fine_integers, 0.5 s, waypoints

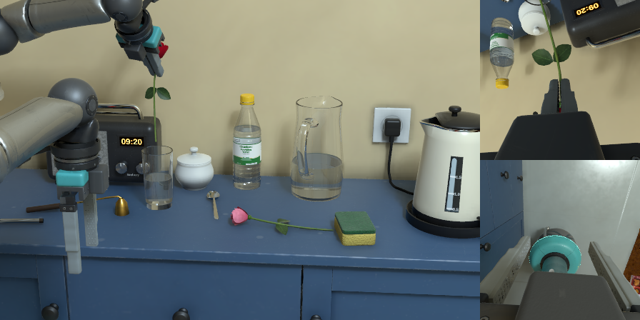R 401 3 127, 0 0 -100, 0 -100 0, 80. L 419 515 292, 10 71 -69, -97 24 10, 2. Camera 716 -982 620, -8 94 -33, 100 8 0
40085,318,12714,-31408,4,9,8000,41879,51506,29162,-14841,19764,7417,239

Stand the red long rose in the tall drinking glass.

40102,301,12682,-31412,2,-1,8000,42750,50477,21672,-13730,20134,7936,384
